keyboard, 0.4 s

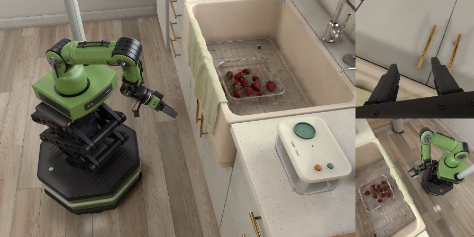R -15 1144 1068, 80 60 -9, -29 50 82, 56. Camera 1779, 1 74 67, 100 -1 0

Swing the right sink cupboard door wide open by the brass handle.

> d49 f21 w10 i23 e7 l1
